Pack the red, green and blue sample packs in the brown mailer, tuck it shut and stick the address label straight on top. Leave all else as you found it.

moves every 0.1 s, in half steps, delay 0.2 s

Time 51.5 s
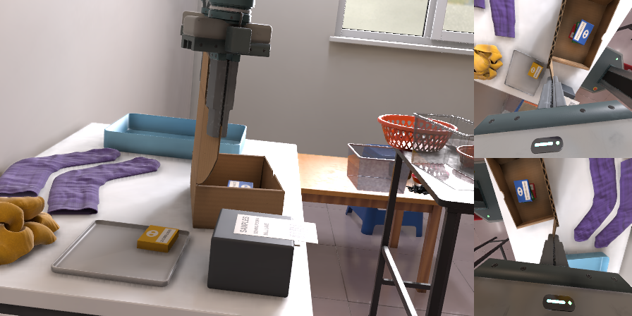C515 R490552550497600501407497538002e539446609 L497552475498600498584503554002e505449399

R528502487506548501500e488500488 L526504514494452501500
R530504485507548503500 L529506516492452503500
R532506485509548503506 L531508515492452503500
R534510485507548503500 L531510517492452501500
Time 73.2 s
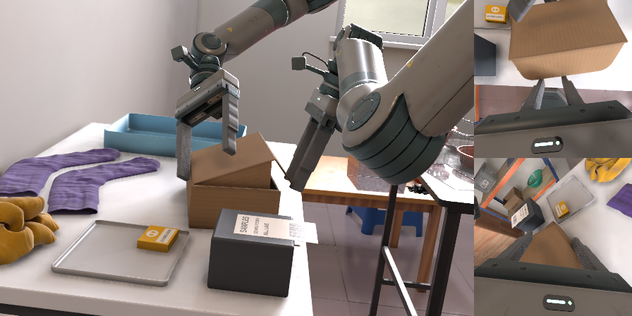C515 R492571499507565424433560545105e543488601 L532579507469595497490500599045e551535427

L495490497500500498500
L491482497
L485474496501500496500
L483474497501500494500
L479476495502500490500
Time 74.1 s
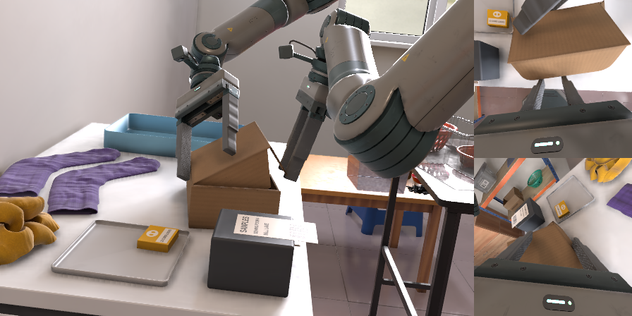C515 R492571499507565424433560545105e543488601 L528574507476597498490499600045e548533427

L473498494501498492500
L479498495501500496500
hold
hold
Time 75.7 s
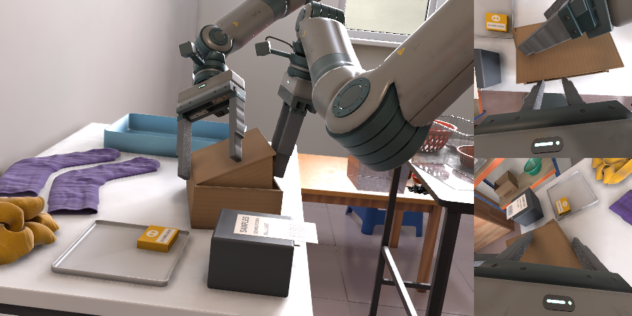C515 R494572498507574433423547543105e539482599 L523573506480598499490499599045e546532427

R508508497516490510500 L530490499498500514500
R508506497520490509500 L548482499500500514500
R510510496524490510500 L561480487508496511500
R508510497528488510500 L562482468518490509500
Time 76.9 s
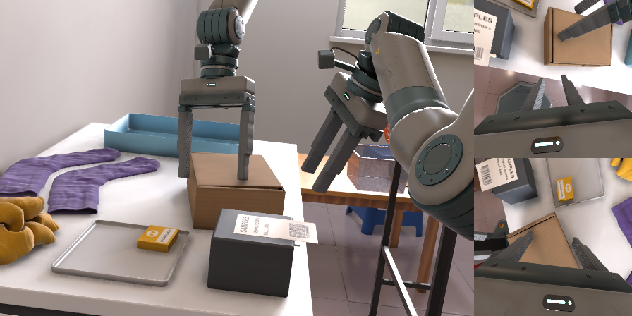C515 R495577498503596471411516542105e522462580 L539571486469590530470461587045e568539387

R504504499509500503500 L515500417544478497500e601444328
R504498499 L515500417544478497500
R500480498 L515498417546480497500
R496456499498500500500 L515498417546480497500
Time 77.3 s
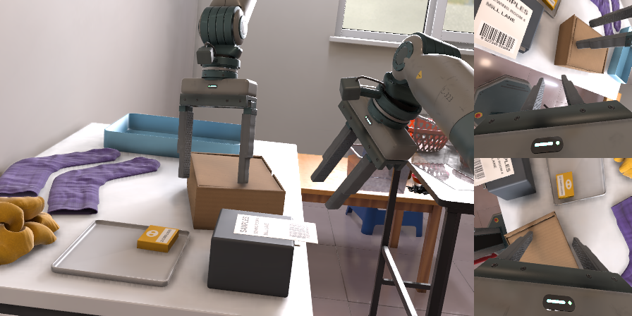C515 R495577498502597477410512542105e520460576 L541571471466581547459442570045e586531359

R494432499 L515496415546478497500
R496428501 L515496415544478497500
R500446500 L515496415544478497500
L512496419544478499500
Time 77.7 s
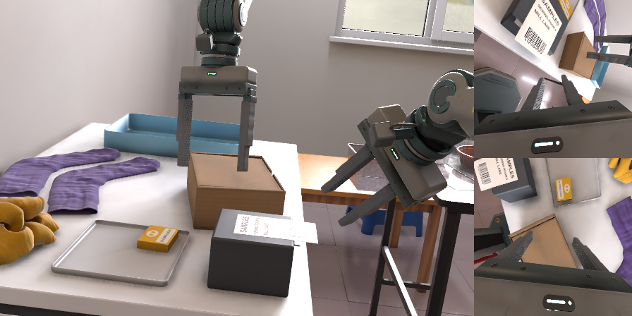C515 R495569497502597476410512542105e520455578 L544571457460567562450427546045e603515337

L501500431546480499500
L488504447544480497500
L473508470538482498500
L468508489530484499500
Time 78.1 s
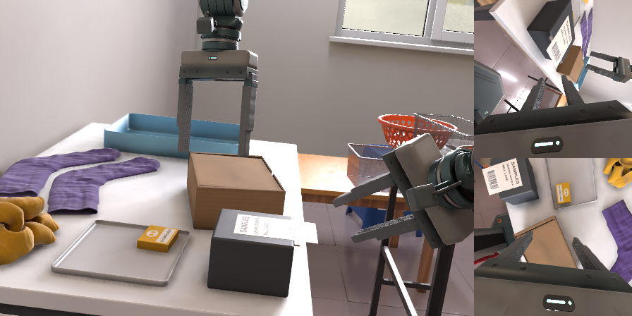C515 R494565497502597476410512542105e521453579 L544572444453550573444419520045e617504329

L474506502518490499500
L486502504
hold
hold
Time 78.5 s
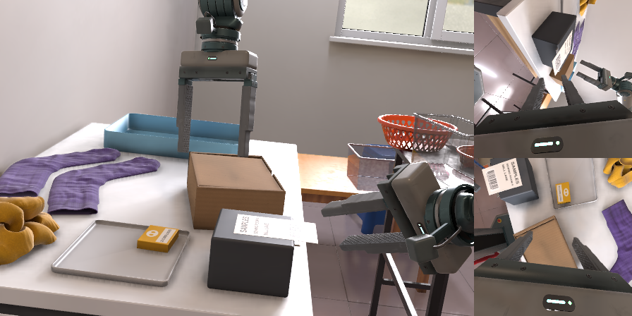C515 R494565497502597476410513542105e521453579 L540573442448540575443418505045e620507331

hold
hold
R503498504
R503498506 L503498506
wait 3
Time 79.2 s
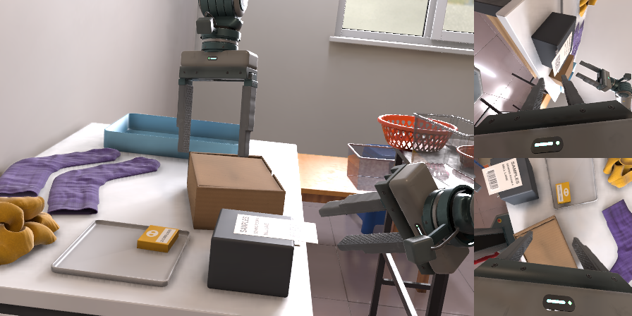C515 R494565497502597476410513542105e521453579 L540573442448540575443418505045e621508332

hold
R502498502500500500460 L484498502500500500491
R502498502500500500460 L466498505
R502498502500500500460 L453498507
R502500502500500500460 L453498507
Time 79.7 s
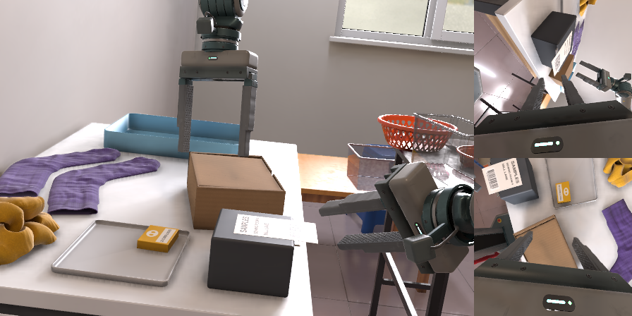C515 R495565498502597476410513542090e521453579 L539573443448540575443418505036e618508332

R502500502500500500465 L468498505
hold
L498498500
hold
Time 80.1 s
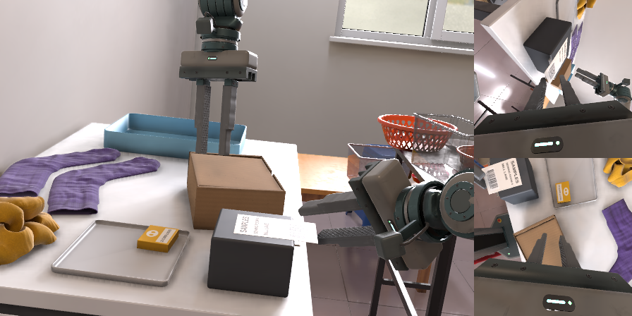C515 R494565498502597476410513542030e521453579 L531573444448540575443418505036e612509332

hold
L502498502
hold
hold
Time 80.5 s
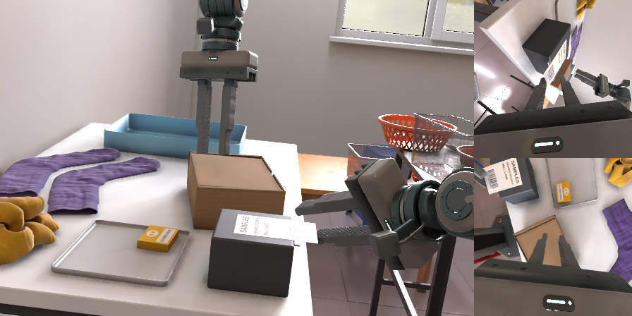C515 R494565498502597476410513542030e521453579 L531573443448541575443418505036e612509332

hold
L502498502500500502464
hold
hold
hold
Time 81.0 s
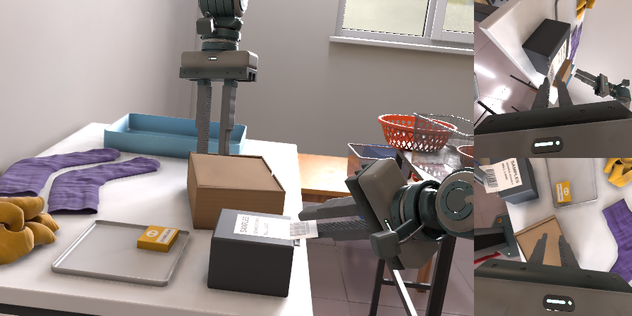C515 R495565498502597476410513542030e521453579 L530572443447539576444417504000e612509332

R502494502500494502500 L502498502
R502488502500484502500 L496482503499500496500
R502480502503472504500e497482496 L488464504
R503476504503464506500e497484494 L482448503
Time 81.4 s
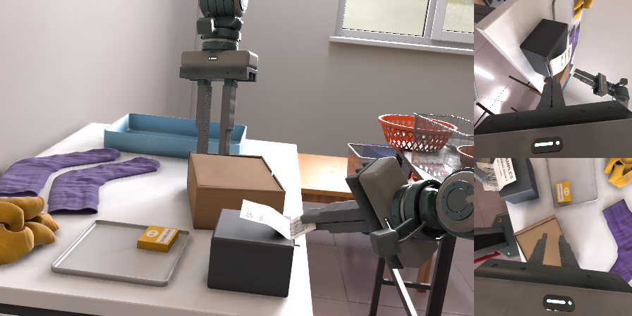C515 R495565498503597476409512539030e521453579 L530572444448539575444417504000e613509332

R503472504503456506500e497482494 L482440503
R505470503503454506500e497482494 L482434503
R505470503503452506500e497482492 L486426504e484482488
R505470503503452506500 L488414504e472466476
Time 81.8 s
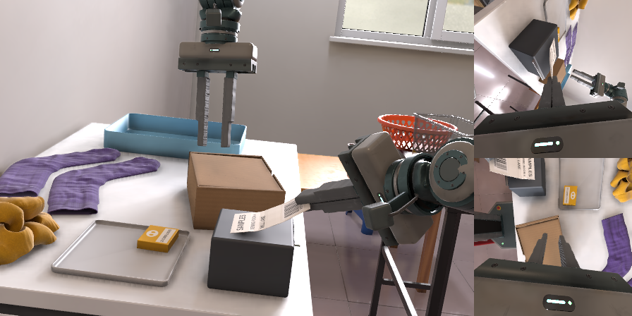C515 R495561498505598479402509517030e520449578 L527563444448540575443418504000e609504329

R503470504503452506500 L489416522500498500500e470484488
R501470506503452506500 L484426551500496502500
R499478506503452506500 L479450588500492500500
R498486510501454506500 L477474615500490500500
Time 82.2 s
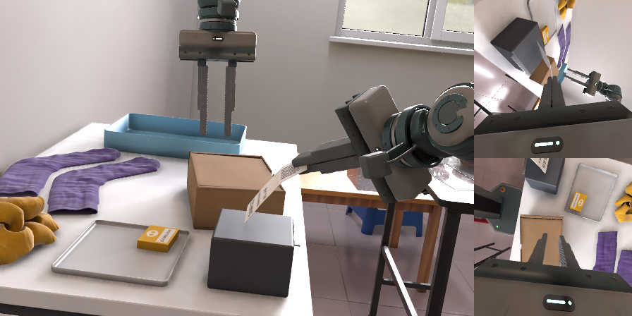C515 R495556498507598482401505489030e520446577 L525549447447540575443418504000e605502327

R496492515501454506500 L478490629500490500500
R496494515503454506500 L476498635502490502500e475638637
R496496515503452506500 L476500635500490502500e473628650
R494496515503452508500 L476502635500488500500e474616660
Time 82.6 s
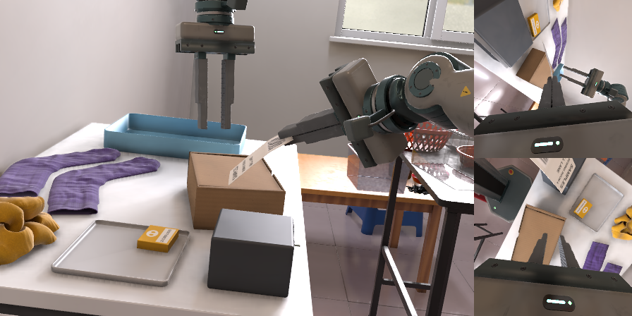C515 R494554500508599485407502462030e520446577 L520546466443540572443418500000e601523345

R494498515503452508500 L476502635500488500500e477602667
R492498515503452508500 L476500635500488500500
R494498515503452506500 L476502635500490500500
R492498515503452506500 L476502635500490500500e486560670
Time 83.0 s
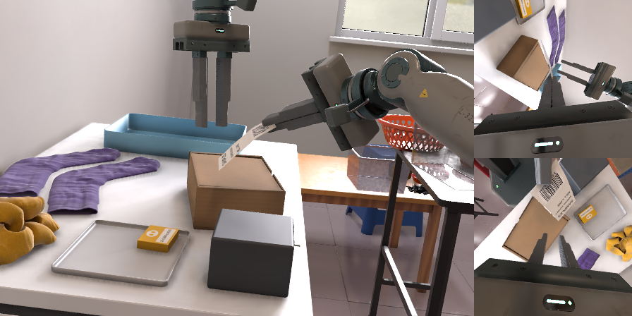C515 R493554502508599489422499438030e519445577 L515547489438540568443418496000e597542372

R494498515503452506500 L479502623500490500500e488544656
R492498513503454506500 L482500604500490500500e490528631
R494496513503454506500 L489498573e494516592
R494496513503454508500 L496498537
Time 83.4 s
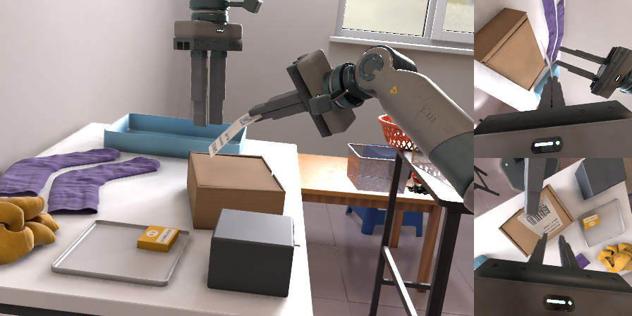C515 R491554505507599493442498418030e519445576 L510548511434540564443418493000e595551399

R494496513503452508500 L500498512
R492496511503452508500
R492496511503452506500e497496492 L502498498500500500500
R492498511503452506500e497494492
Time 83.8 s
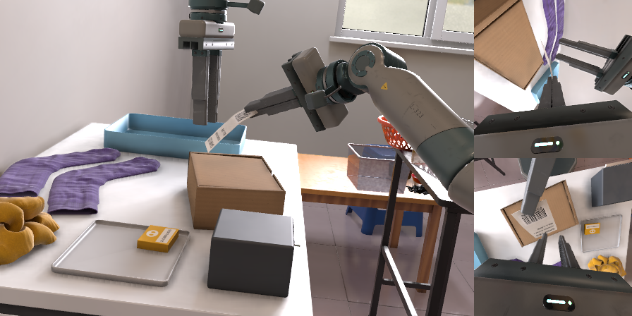C515 R489554507505600496467498406030e519445577 L509548515434540563443418492000e595551405

R492498513503452506500 L502498500
R492498513503452508500
R494498513503458506500
R495496509503464506500
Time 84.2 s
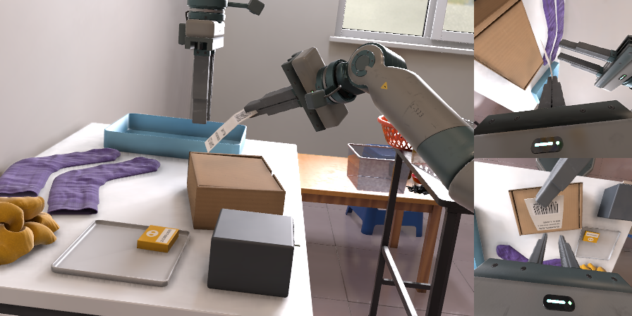C515 R487554509502600498495498400030e519443576 L509548515434540563443418492000e595551405

R497498507503476504500
R498498502500486502500
hold
R502498500
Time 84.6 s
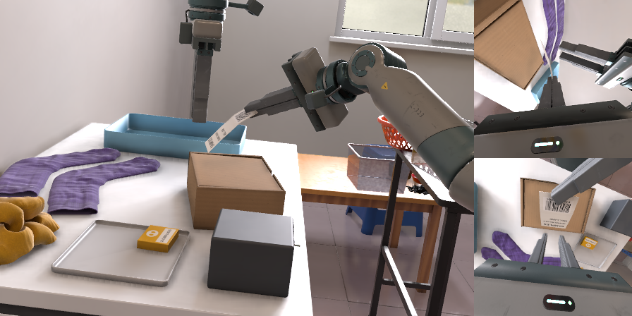C515 R486553511500600500512500401030e519443577 L509548515434540563443418492000e595551405

hold
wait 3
R502498498 L501498496
hold
hold
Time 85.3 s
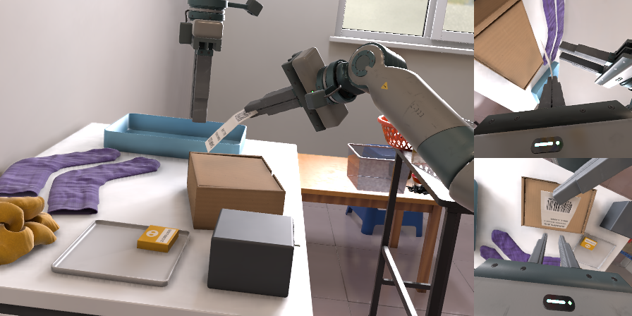C515 R486553511500600499513499401030e520443577 L509548515434540563443418492000e595551405

hold
hold
L504520499
L506542499
L508558501e521506491
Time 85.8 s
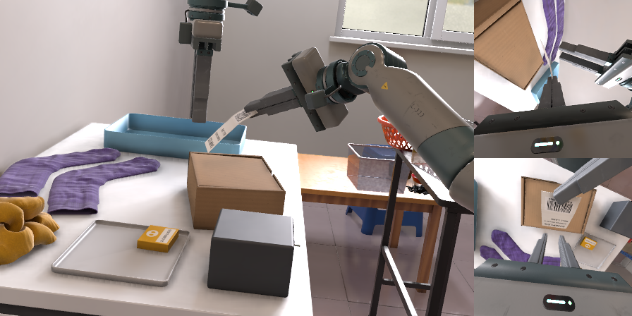C515 R486553511500600499512499401030e520443577 L509548515434540563443418492000e596551405

R504500499 L512560500
R512516498 L516552501
R520536499 L518548501
R528558500 L518542501
